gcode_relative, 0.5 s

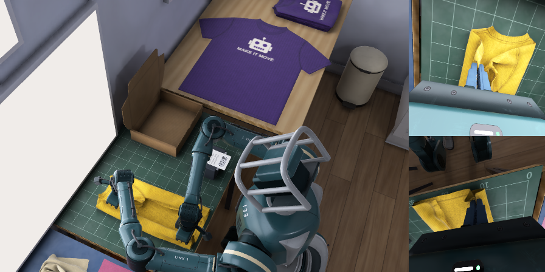R 298 94 41, 0 -1 -100, -4 100 -1, 3. L 602 101 67, 23 1 -97, 4 -100 0, 4. Base. Camera 12 729 1579, 23 -56 -79, -89 -45 6

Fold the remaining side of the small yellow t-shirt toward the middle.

T1 G91 G1 X0.2 Y-13.2 Z-11.1 A0.0 B0.0 C0.0 S1.9
T2 G91 G1 X0.8 Y-21.5 Z-23.6 A0.0 B-0.9 C0.1 S1.9
